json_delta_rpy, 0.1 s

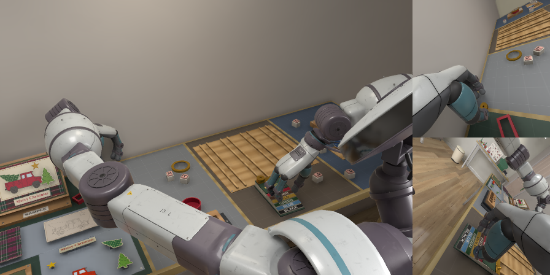R 583 -51 51, 23 2 -97, -4 100 1, 40, tips 21 27 153, 34 88 155, 9 88 155. L 995 418 56, -2 -1 -100, -58 81 0, 39, tips 21 -28 154, 34 -87 155, 9 -87 155. Base. Camera -238 490 819, 81 -29 -51, -37 -93 -5

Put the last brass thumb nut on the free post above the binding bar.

{"left": {"position": {"x": 0.5, "y": -0.1, "z": -1.1}}}
